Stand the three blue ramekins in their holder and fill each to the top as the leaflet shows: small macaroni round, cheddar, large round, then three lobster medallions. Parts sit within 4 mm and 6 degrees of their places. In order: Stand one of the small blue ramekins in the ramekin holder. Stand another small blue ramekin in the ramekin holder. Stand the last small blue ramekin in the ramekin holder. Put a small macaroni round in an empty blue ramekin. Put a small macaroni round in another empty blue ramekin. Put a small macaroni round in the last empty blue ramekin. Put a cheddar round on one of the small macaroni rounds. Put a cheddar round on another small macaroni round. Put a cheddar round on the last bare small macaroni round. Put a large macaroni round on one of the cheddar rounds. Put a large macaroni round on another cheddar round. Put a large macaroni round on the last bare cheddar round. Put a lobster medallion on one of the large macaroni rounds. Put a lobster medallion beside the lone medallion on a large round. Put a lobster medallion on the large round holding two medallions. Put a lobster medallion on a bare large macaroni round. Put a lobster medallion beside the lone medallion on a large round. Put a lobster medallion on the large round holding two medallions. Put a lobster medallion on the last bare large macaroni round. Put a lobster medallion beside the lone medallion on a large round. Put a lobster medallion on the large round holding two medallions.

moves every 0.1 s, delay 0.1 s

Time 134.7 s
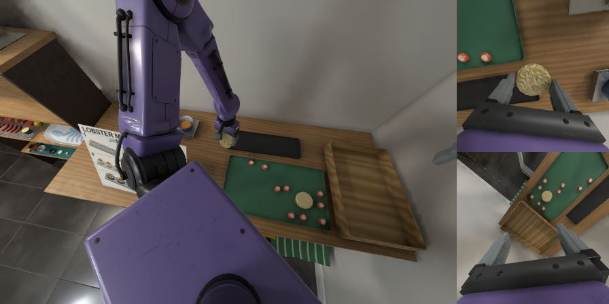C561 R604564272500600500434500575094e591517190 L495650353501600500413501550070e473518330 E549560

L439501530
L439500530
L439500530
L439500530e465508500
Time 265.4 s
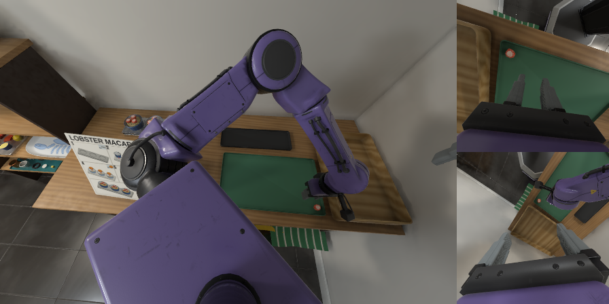C561 R604564272500600500434500575094e591517190 L573647287501600500400501504034e514541323 E549560

L487497503
L494498501
hold
L499500500
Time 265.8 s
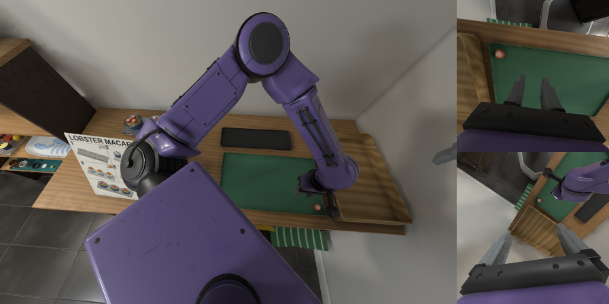C561 R604564273500600500434500575094e591517190 L568645288501600500401501514034e512540324 E549560

hold
B501500501
B506500511
B515500528
R501501503 B524501547
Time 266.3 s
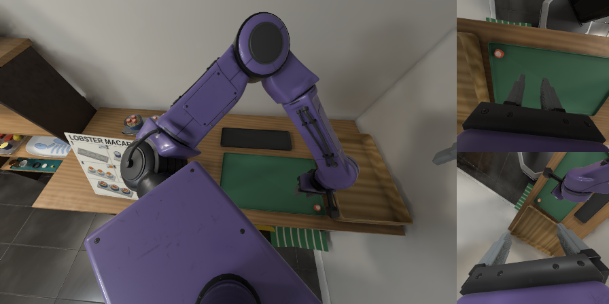C560 R604564273500600501434500575094e592517193 L568645288500600501401500514034e512540327 E549560

L501502505 B529502557
B528502556
B522501544
B513501525
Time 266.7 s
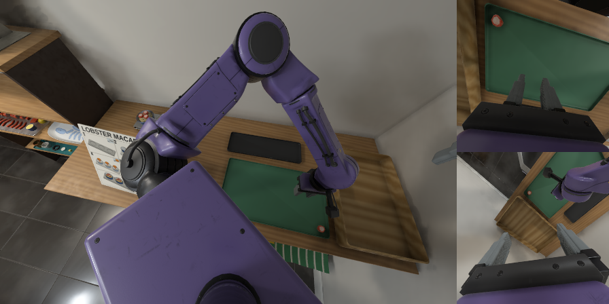C561 R604565273500600500434500575094e590517189 L567646288500600500401500514034e511539324 E549560

L498497494
hold
R500499495
hold
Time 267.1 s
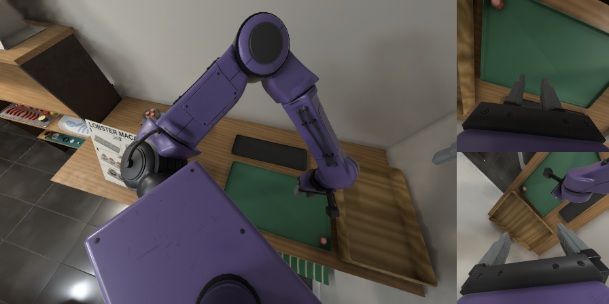C561 R604564273500600500434500575094e591517190 L568645288500600500401500514034e512540325 E549560

hold
hold
hold
hold
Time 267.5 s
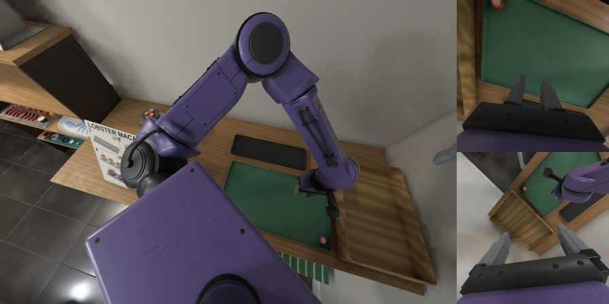C561 R604564272500600500434500575094e590517189 L568646288500600500401500514034e512540324 E549560

hold
hold
hold
L505502493500501500500
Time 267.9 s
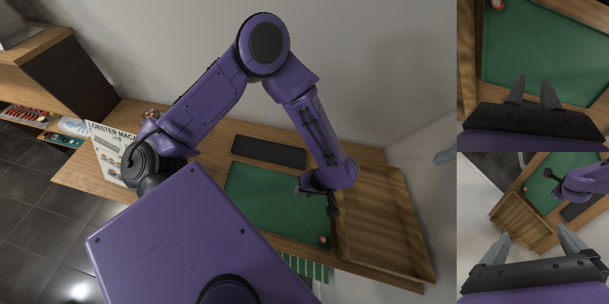C561 R604564272500600500434500575094e591517190 L568645288500600500401500514034e512540325 E549560

L510503483500502500500
L518506469500503500500
L525508460500504500500e526516474
L530511453500505500500e529523469
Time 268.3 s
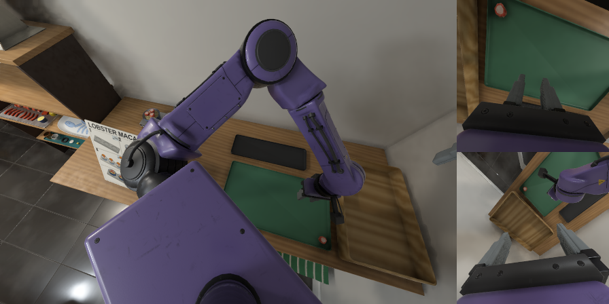C561 R604564272500600500434500575094e591517190 L572647282500600500401500516034e516541320 E549560

L532514450500505500500e530527463
L532518448500505499500e528532461
L530523450499504499500e526543465
L525528458499504499500e519550475
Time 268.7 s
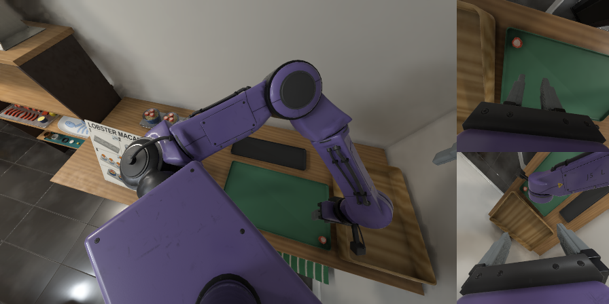C561 R604564272500600500434500575094e590517190 L584653262499600501403499523034e529555304 E549560

L519531469e513551482
L512529482500502499500e506544491
L506524492e503532496
L502515498e499518501
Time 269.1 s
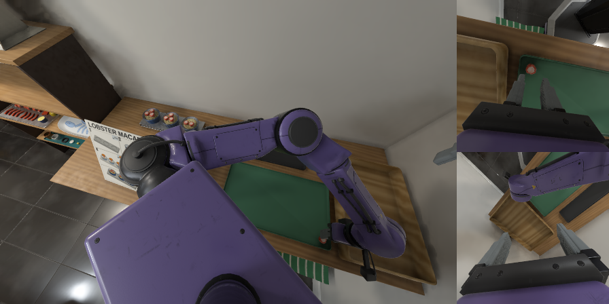C561 R604564272500600500434500575094e590517190 L591663252499600500403499526034e533572299 E549560

hold
hold
hold
L500500500500504500500e499506503
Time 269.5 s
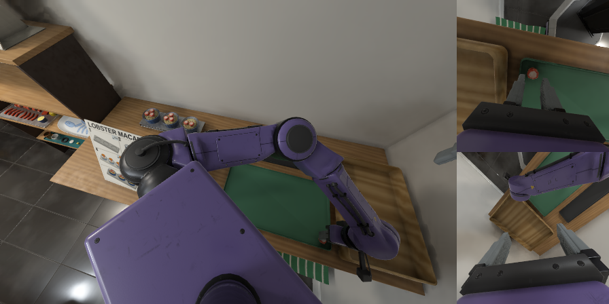C561 R604564272500600500434500575094e590517190 L591666251500600500404500527034e533573299 E549560

L500500500500509500500e498511506
L500500499500514500500
L500501500500518500500
L501500499500521500500
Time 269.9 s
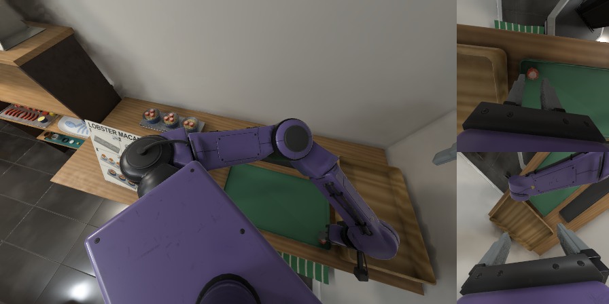C561 R604564272500600500434500575094e590517190 L591666251500600500408500538034e532577301 E549560

L501500500500521500500e498506503
L500500499500521500500
L500500500500521500500
L501500499500521500500
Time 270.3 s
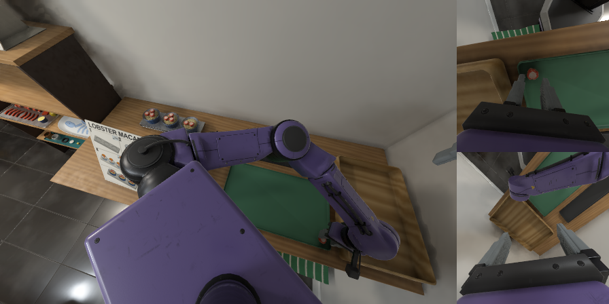C561 R604564272500600500434500575094e590517190 L591666251500600500419500559034e532579301 E549560

L501500499500521500500
L501500499500521500500e499507501
L500500499500521500500
L500500499500521500500
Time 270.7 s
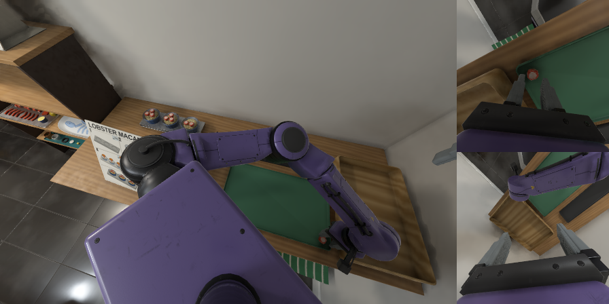C561 R604564272500600500434500575094e591517190 L592666251500600500439500579034e532580301 E549560

L500500499500521500500
L501500499500522500500
L501499499499522500500e500506500
L501499499499521500500
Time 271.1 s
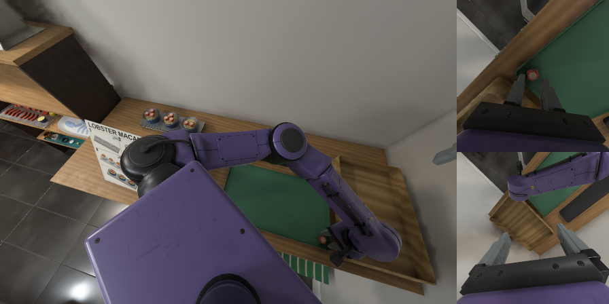C561 R604564272500600500434500575094e590517190 L592666250500600500463500593034e532581301 E549560

L500500500500521500500
L500501500500521500500e498506502
L500500499500520500500
L501500499500517500500
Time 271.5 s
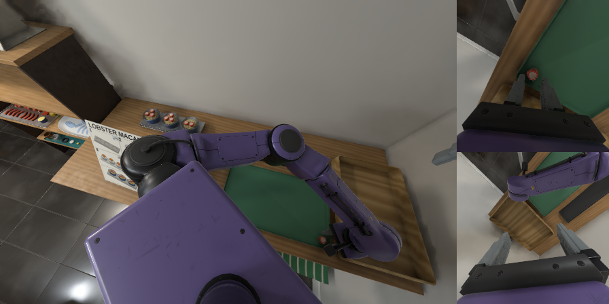C561 R604564272500600500434500575094e590517190 L592666250500600500493500600034e531584302 E549560

L501499499500514500500
L500500499500508500500
hold
L500500500
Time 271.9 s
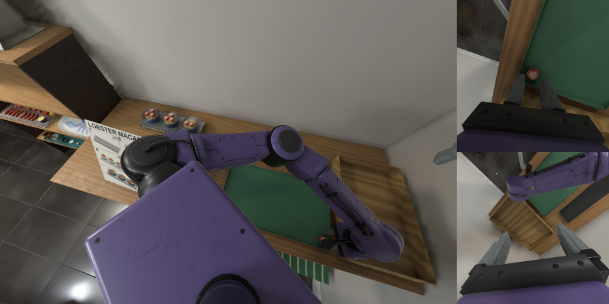C561 R604564272500600500434500575094e590517190 L592666250500600500508500600034e531584301 E549560

hold
L501500500
hold
L500500499
L500500499
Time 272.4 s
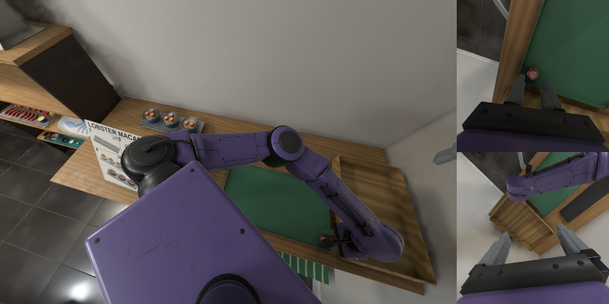C561 R604564272500600500434500575094e590517190 L592666250500600500509500600034e532584301 E549560

hold
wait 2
L499492501
L498484503500499500500
L494474511500498500500e497485518
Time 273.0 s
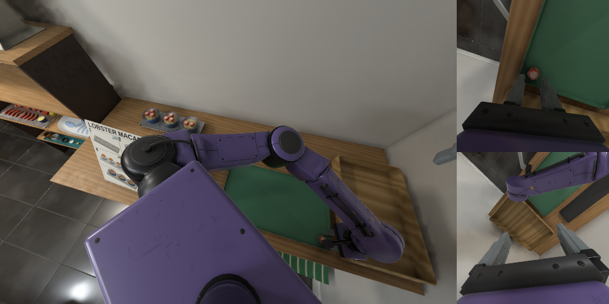C561 R604564272500600500434500575094e590517190 L592665249500600500509500600034e532584301 E549560

L488470519500498500500e494481527
L481470529500497500500e488478538
L475474538500497500500e481477546
L472479544500497500500e476480547
